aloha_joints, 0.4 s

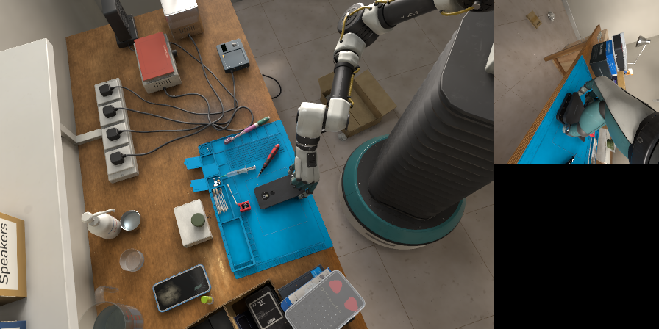R joints -14 43 109 44 -43 -46, 422 -396 30, 35 -31 -88, 67 74 1, 48, tips 16 3 124, 15 87 125, 7 44 66, -10 42 59, -22 41 54. Torso joints 348. Camera 760 -298 991, -31 -25 -92, -46 88 -8
[-0.247, 0.747, 1.903, 0.766, -0.744, -0.796, 0.50, 0.016, 0.003, 0.124, 0.015, 0.087, 0.125, 0.007, 0.044, 0.066, -0.010, 0.042, 0.059, -0.022, 0.041, 0.054, 0.348]

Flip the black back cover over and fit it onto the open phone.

[-0.246, 0.723, 1.880, 0.776, -0.735, -0.839, 0.34, 0.017, 0.009, 0.124, 0.015, 0.082, 0.125, 0.007, 0.044, 0.066, -0.010, 0.041, 0.060, -0.021, 0.041, 0.054, 0.348]
